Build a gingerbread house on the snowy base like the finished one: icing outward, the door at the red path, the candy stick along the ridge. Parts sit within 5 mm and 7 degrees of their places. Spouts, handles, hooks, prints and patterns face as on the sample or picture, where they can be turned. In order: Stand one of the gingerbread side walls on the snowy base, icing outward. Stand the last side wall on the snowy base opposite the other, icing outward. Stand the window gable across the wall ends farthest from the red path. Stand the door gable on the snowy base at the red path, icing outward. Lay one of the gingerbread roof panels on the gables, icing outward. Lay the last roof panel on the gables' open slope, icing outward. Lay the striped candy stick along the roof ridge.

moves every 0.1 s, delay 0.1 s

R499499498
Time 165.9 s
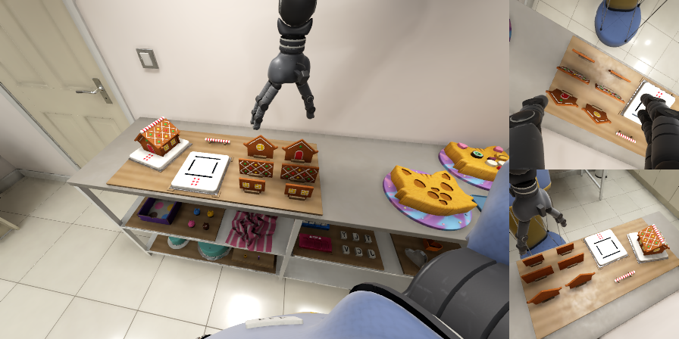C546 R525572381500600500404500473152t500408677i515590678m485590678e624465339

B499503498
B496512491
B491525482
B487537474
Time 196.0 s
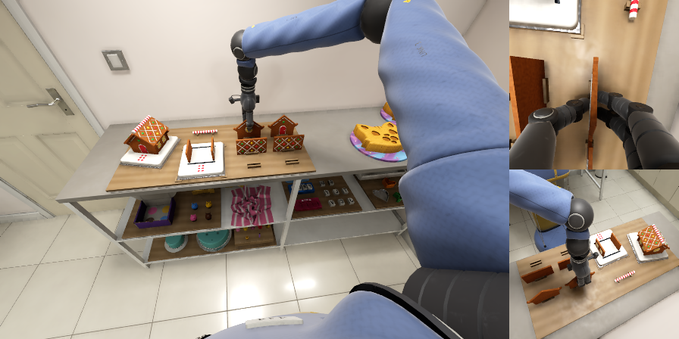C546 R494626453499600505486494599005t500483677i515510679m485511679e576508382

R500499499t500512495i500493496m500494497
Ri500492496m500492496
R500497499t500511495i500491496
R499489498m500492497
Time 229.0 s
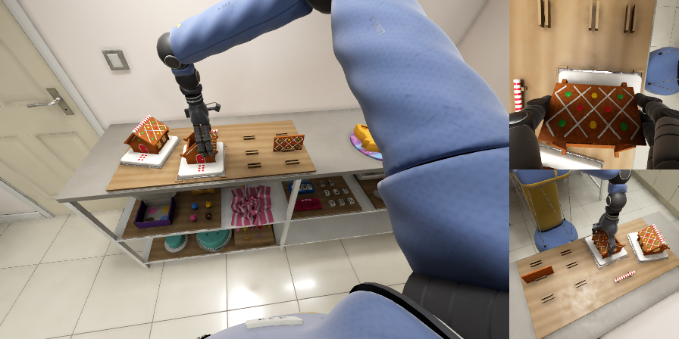C546 R452621415508600501513500401137t500419677i515578679m485578679e541494377

Rt500497500i500503500m500503500
Rt500496501i500509500m500506501
Rt500495501m500511500
Rt500496501i500508500m500509499
Rt500495499m500506499
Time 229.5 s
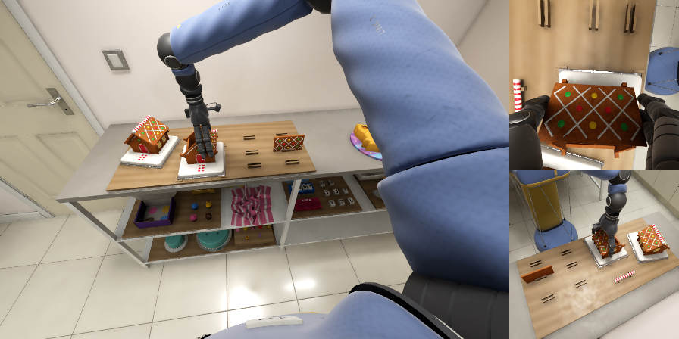C546 R452621415508600501513500401152t500412677i515586678m485588678e541494377

Rt500495499i500502500
Rt500496499m500500501
Rt500501500m500498501
hold
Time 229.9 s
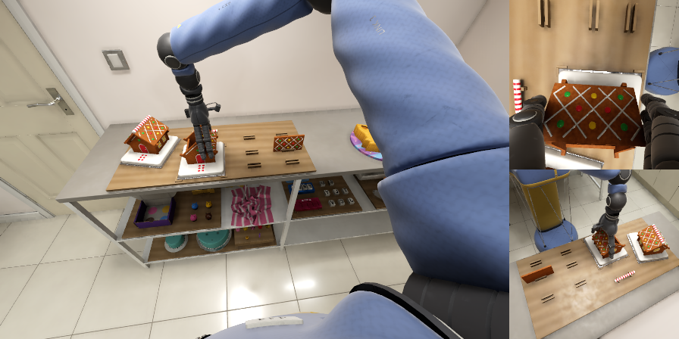C546 R452621415508600501513500401152t500405676i515591678m485595677e541494377

Rm500498500
Rt500501500m500497500
Rm500497500
R499497498
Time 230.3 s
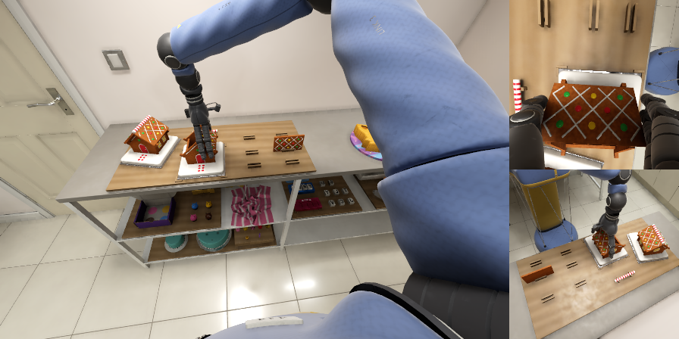C546 R452621415508600501513500401152t500408677i515591678m485591678e541494377

R498490498
R498481498
R502471498500499499500
R508465499500498498500
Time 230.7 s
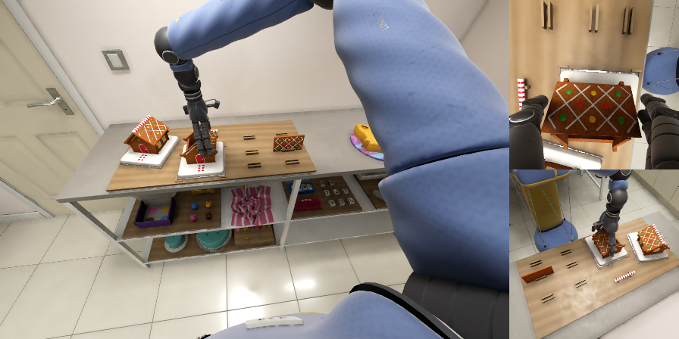C546 R452615415508600501514500401152t500408677i515591678m485590678e541490375

R518474498500493497500
R527489498501488495500
R532499498502485493500e504486493
R532501499502484492500
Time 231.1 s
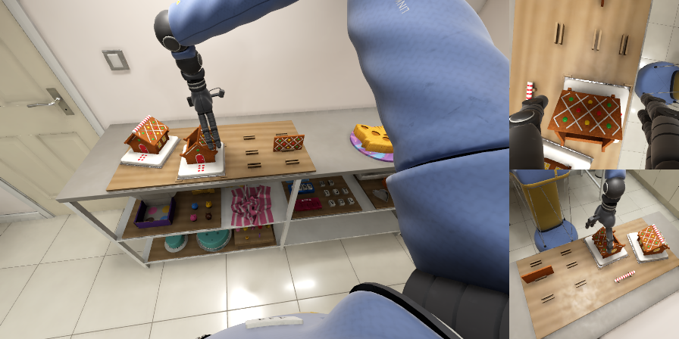C546 R461608415513599503526500403152t500408677i515591678m485590678e545485373

R530501498503483492500
R531501498503483492500
R532502497504484492500
R531503497504484493500
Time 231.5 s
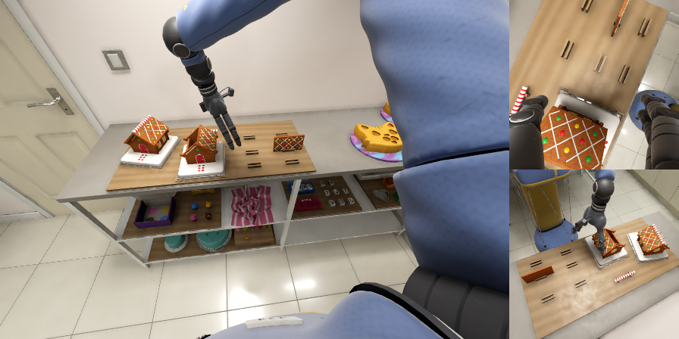C546 R475609415522597512549500413152t500408677i515591678m485590678e548478370

R531503498504484493500
R530504498505484493500e511490495
R531504498505483494500e513490494
R531504497506483494500
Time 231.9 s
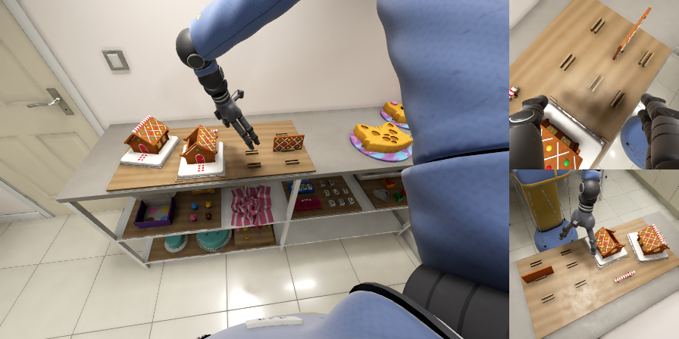C546 R488611415526593524569500427152t500408677i515591678m485590678e553474367

R532504498506484495500
R532504498506484495500e529504502
R532505498506484495500e538512506
R532506498507484496500e537511504
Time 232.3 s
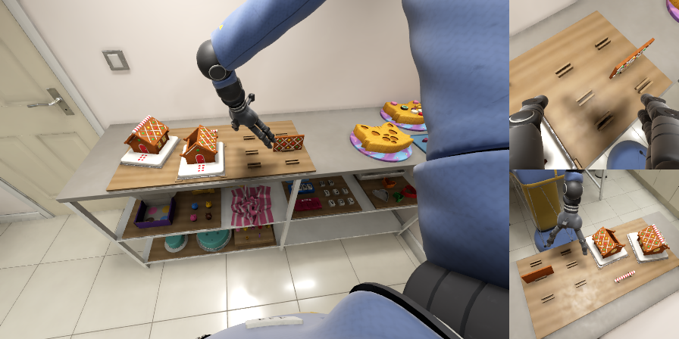C546 R502613415525589538584499446152t500408677i515591678m485590678e563471365

R532506499507484496500e540510502
R531505498507484496500e549520505
R532506498507483497500e554523503
R534506499508483497500
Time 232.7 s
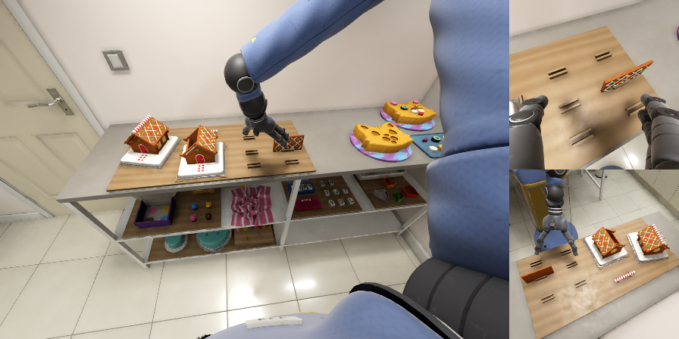C546 R515616415518583552595499468152t500408677i515591678m485590678e581476367

R533506499508484498500
R531507499508484499500
R530507500507485499500
R528506501507486499500
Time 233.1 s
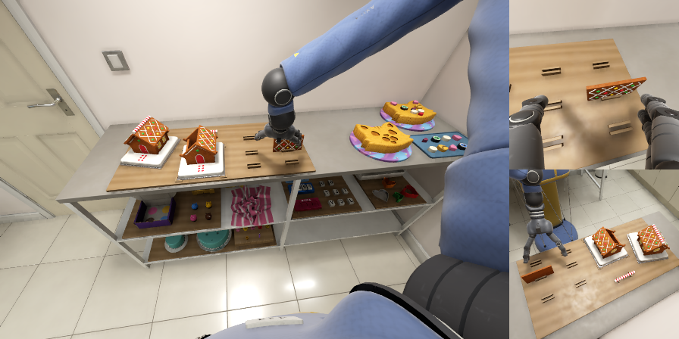C546 R528620416506577564600499492152t500408677i515591678m485590678e604483364

R527507501506487500500e571533477
R526507502506489501500e572537472
R523507503504491501500e565539472
R516507504503494500500e550537479
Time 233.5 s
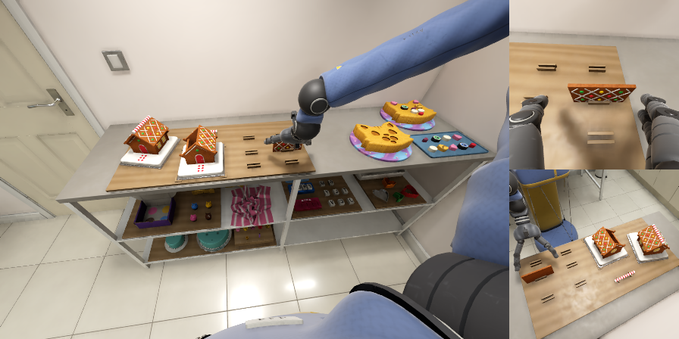C546 R539623417494571570600499509152t500408677i515591678m485590678e630494355

R508506504e531531489
R502504502e520524494
Re515517495
hold
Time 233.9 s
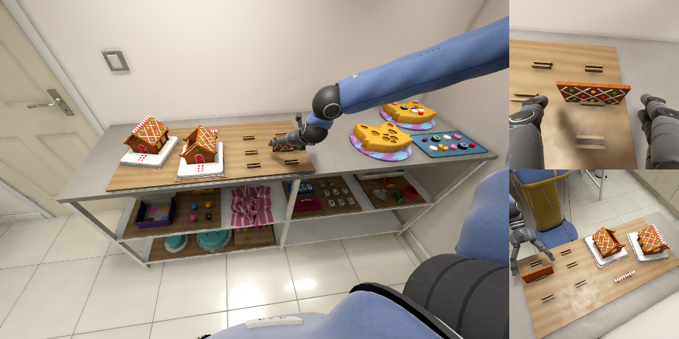C546 R542626419492570571599498513152t500408677i515591678m485590678e643506351

hold
Re508508497
Re506508498
hold
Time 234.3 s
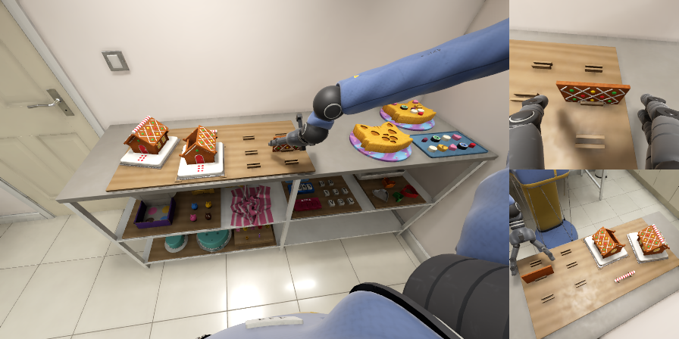C546 R543625419492570571599499513152t500408677i515591678m485590678e645507350

hold
R499502503
R498507507500499501500e511521498
R497514514e516537499
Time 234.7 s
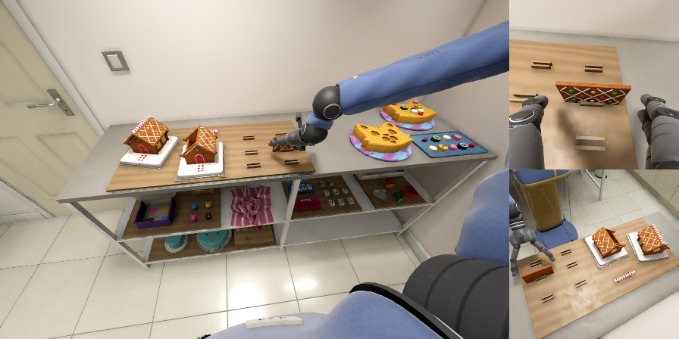C546 R542627420492570571599499513152t500408677i515591678m485590678e645508351

R498518518e516547501
R498518519e512544502
R497515516e508533501
R497510511e507525499
